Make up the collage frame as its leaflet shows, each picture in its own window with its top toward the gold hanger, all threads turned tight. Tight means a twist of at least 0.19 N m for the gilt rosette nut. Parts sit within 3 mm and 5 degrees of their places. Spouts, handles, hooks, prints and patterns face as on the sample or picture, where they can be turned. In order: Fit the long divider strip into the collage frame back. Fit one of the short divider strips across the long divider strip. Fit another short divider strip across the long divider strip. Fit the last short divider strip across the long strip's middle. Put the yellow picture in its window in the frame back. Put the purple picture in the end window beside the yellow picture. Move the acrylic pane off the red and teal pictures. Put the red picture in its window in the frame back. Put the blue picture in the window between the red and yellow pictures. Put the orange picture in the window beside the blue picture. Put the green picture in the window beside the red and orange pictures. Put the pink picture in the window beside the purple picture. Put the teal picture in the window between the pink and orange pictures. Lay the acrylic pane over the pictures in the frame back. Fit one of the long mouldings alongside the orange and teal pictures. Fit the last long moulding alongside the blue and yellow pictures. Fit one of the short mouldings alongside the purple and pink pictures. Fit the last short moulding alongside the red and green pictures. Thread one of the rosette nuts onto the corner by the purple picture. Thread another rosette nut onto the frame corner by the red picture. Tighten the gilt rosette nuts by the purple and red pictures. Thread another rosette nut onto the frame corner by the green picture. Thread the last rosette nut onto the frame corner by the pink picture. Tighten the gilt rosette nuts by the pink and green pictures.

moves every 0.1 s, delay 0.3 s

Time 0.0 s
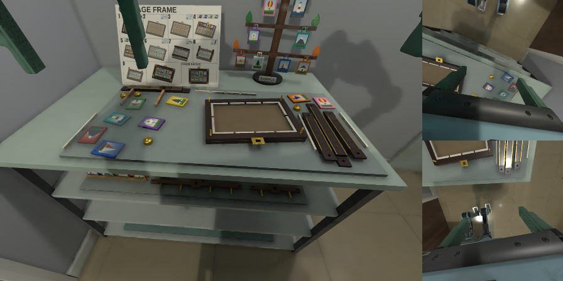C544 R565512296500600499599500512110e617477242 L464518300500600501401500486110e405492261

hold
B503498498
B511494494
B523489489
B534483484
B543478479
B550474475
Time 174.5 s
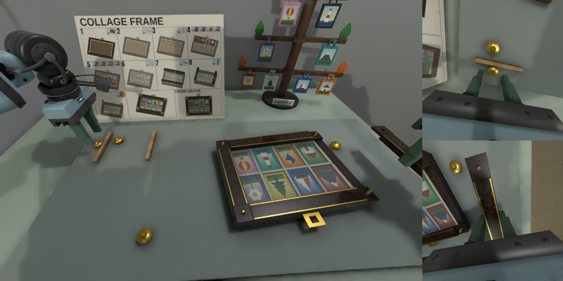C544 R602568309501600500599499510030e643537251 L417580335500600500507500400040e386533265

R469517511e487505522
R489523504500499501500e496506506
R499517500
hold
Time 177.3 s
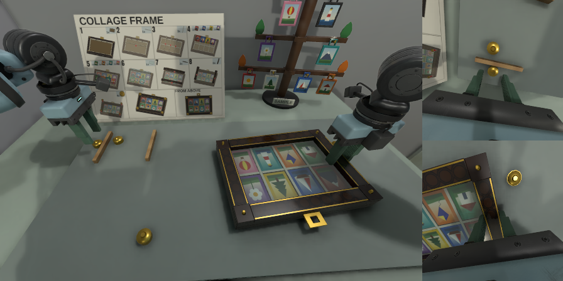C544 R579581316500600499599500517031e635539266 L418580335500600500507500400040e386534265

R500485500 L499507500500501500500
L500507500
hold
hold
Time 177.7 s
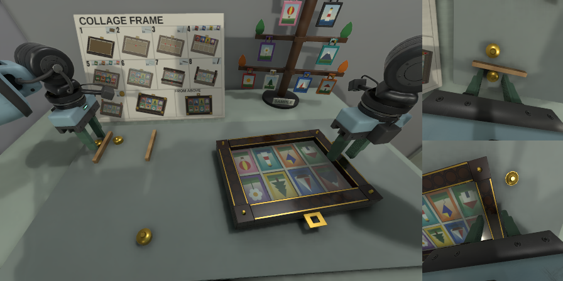C544 R579575316500600500599500517040e635538267 L418586335500600500507500400040e386536265

L500500500500500500481
L500499500
hold
hold
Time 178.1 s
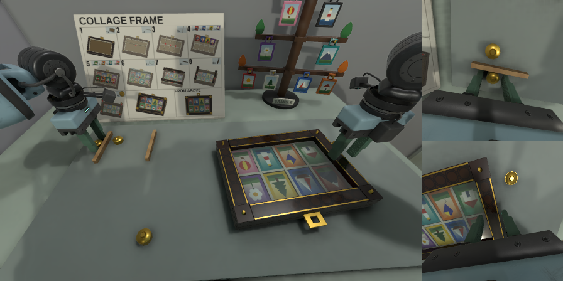C544 R579575316500600499599500517040e635538267 L418587335500600500506500400039e386537265

hold
L500500500500500500494
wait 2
R500490502500496500500 L500484500
R502481504500491500500 L501468499500499500500
R505485508500478500500 L507459496500494500500
R508495513500465499500e497497503 L516461491500487501500e504477501
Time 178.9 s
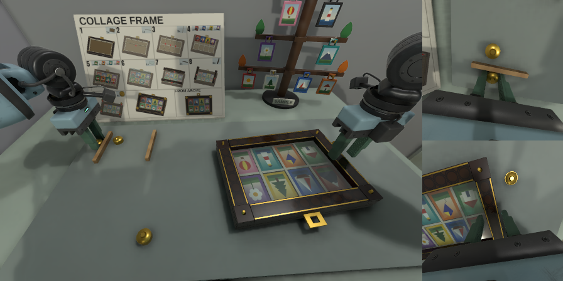C544 R579575316500600499598500517040e635537267 L418586335500600500506500400025e386536265

R510500516500460499500e498498503 L530473485500476501500e505473499
R511500516500458500500e498499503 L542487478500466500500e504466498
R510501516500459500500 L546497474499462500500e507471498
R509500515500461500500 L546499474499461500500e509480501
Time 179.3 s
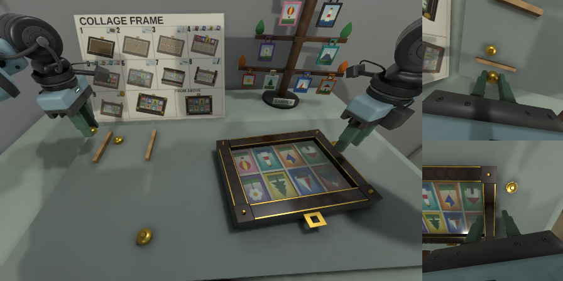C544 R581570321501600500585500553040e633536269 L423570332499600501521501402025e388526265

R509500515500462499500 L547501474500460500500
R510500515501462499500 L548500474500459500500
R510501514500462500500 L548500473500459499500
R509504513500463500500 L549500473500459499500
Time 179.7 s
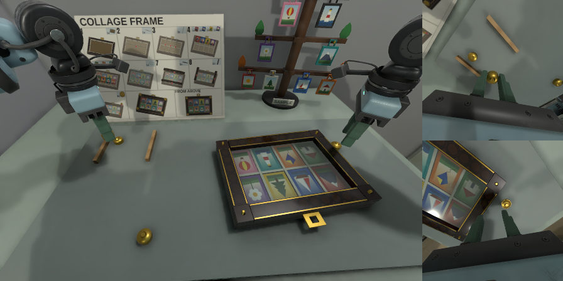C544 R586570329500600500533500594040e632537271 L446568320499600500575501434025e392517266

R507510512500468500500 L550500473500459500500e526484510
R504519507500482500500 L549500473500458500500e530482510
R502524502500493500500 L551500472500457500500e534483510
R501517500 L551500472500457500500e537483509
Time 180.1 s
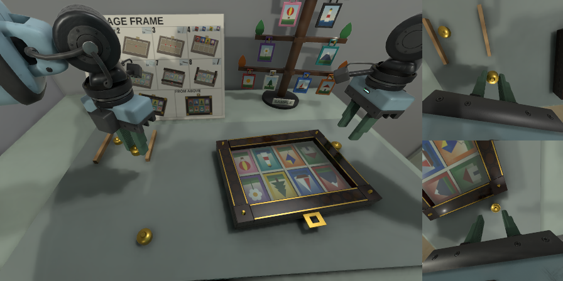C544 R590572334500600500481500598040e630538272 L467568309500600500599501488025e401512270

R500506500 L551500472500456500500e541482507
L551500472500456500500e544481504
L553501471500455500500e548482502
L552501472500456500500e550483499
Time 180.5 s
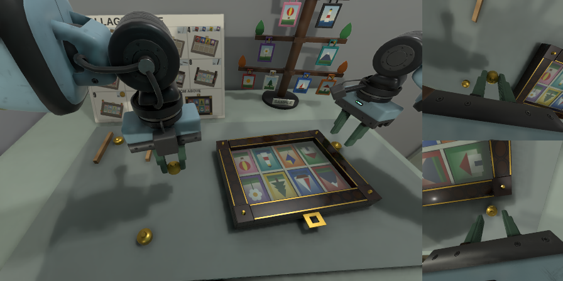C544 R590579335500600500475500597040e631540272 L487569299499600501590500543025e417504274

L548504474500460499500e547485496
L531515483500474499500
L514523492500487500500
L503518498
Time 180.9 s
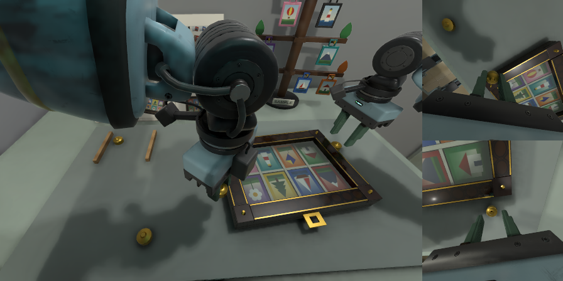C544 R590579335500600500475500597040e631540272 L510569287499600500546500589025e439496274

hold
hold
hold
hold
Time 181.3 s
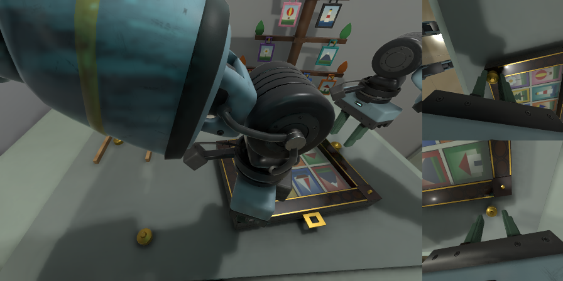C544 R590579335500600500475500597040e631540272 L516576284499600500529500596025e444498275

hold
hold
L499501501
hold
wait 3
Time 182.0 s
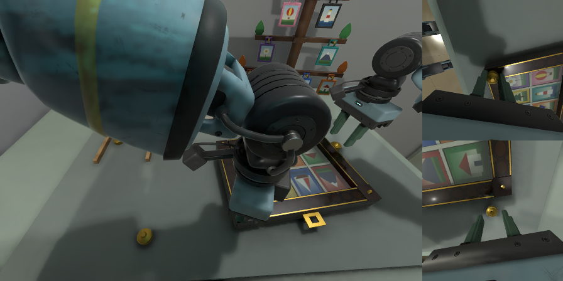C544 R590579335500600500475500597040e631540272 L516576284499600500529500596025e443498275

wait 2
L501501500500496500500
L501501499500489500500
L502502499500488500500
L502503500
L501505500
L500500500500500500500
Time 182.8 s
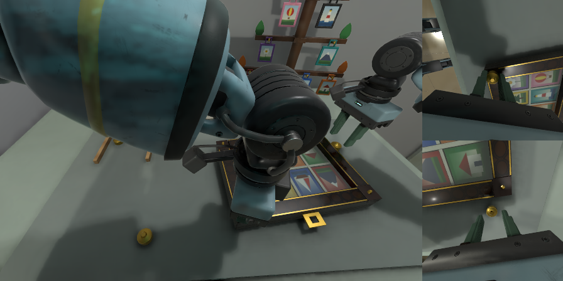C544 R590579335500600500475500597040e631540272 L516577283499600500517501598025e444497275

L501500500
hold
hold
hold
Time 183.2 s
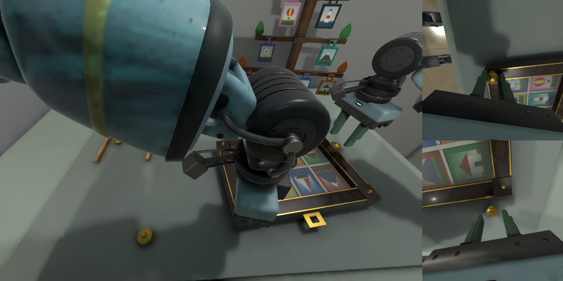C544 R590579335500600500475500597040e631540272 L516577283499600499516501599025e444497275

hold
L502500500
L503500501
L504501502
L502501503501500499500
L501500501500500499500
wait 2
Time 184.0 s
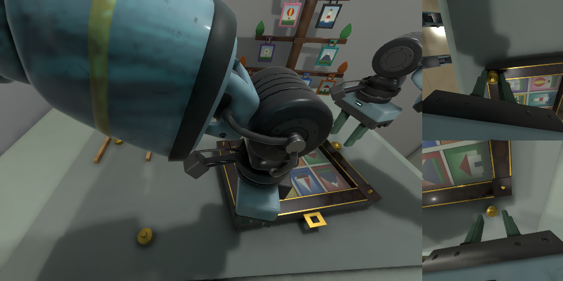C544 R590579335500600500475500597040e631540272 L516577284498600499516501599025e445497275

hold
hold
hold
L502501503501500499500
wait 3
L502500502
L503499502500499500500
hold
L500500500500500500500
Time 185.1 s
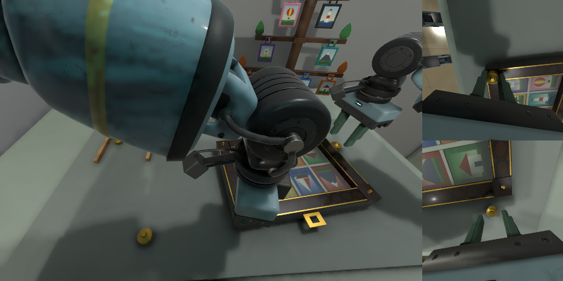C544 R590579335500600500475500597040e631540272 L516577284499600499516501599025e445497275

hold
hold
hold
hold
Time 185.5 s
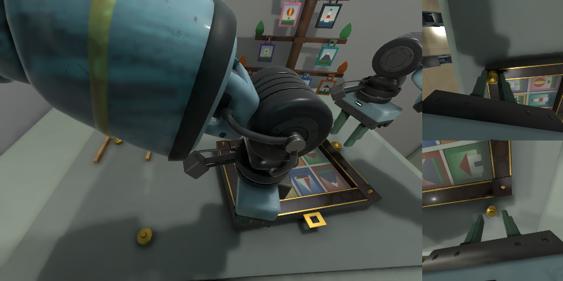C544 R590579335500600500475500597040e631540272 L516577283498600499515501599025e445497275

hold
hold
L502501501
L504502501
L500500500
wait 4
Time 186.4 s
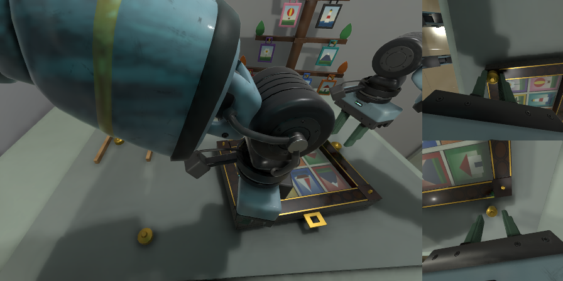C544 R590579335500600500475500597040e631540272 L516577283498600499516501599025e445497275

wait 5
L501499500
L502498500
hold
L502499500
L502501500
L502503500
L500500500
L501500500
hold
hold
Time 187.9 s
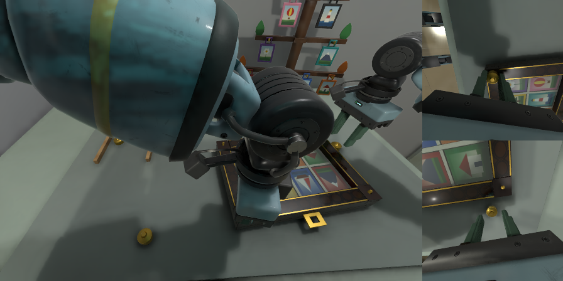C544 R590579335500600500475500597040e631540272 L516577284498600499516501599025e445497275

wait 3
L504500500
L506501501
L500500500
L498500500500500500500
hold
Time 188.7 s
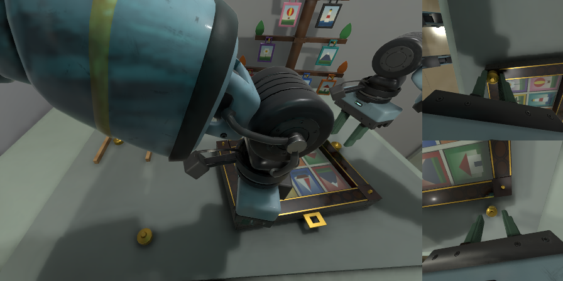C544 R590579335500600500475500597040e631540272 L516577283497600499516501599025e446497275

hold
hold
hold
hold
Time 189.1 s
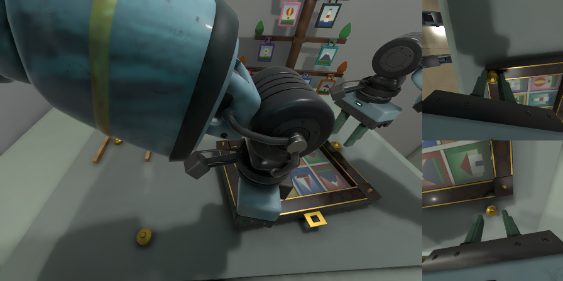C544 R590579335500600500475500597040e631540272 L516577283498600499516501599025e445497275

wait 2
L499499500
L500498500
L501498500500500500500
hold
L500499500
L500501500
L500504500
L500505500
L500500500
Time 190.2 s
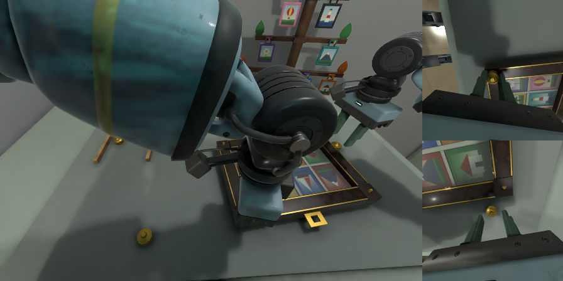C544 R590579335500600500475500597040e631540272 L516577284498600499516501599025e445497275

hold
hold
hold
hold
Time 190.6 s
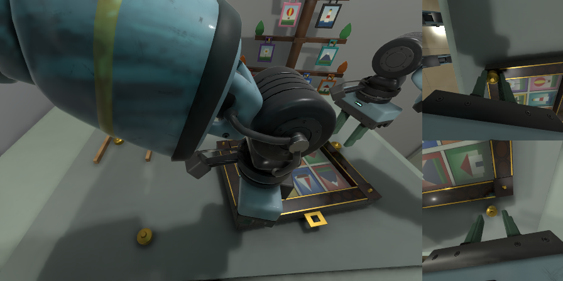C544 R590579335500600500475500597040e631540272 L516577283498600499516501599025e445497275

hold
R499510499 L500500500500500499500
R498518498 L500501500501500498500
R499518498
R500513499
R500509500
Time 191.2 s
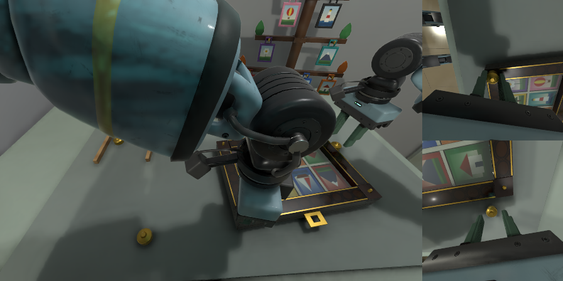C544 R590582335500600500475500597040e631541271 L516577283499600499516501599025e445497275

R500507500
R500504500
R500503500500500500481
hold
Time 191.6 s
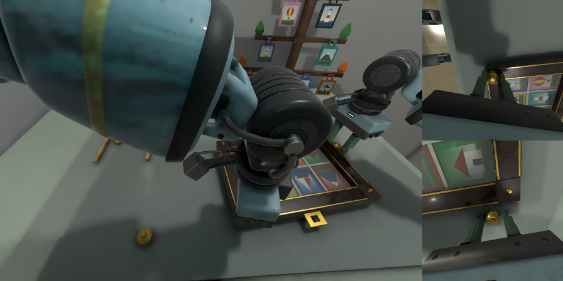C544 R589587335500600500475500597040e631543271 L516577284500600500516500599025e444497275

hold
hold
hold
R500502502500500500494
